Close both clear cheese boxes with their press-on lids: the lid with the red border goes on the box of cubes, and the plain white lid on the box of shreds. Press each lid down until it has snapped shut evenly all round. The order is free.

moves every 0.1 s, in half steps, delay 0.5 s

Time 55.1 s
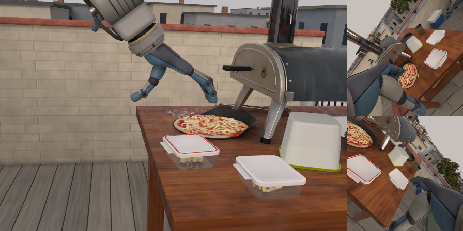C515 R502538410500600508598499518080t513469589i518610590m504611591r489611588e430437360 L464507483500600500401500483081t513510603i518411604m503411605r489410602e379426438

done
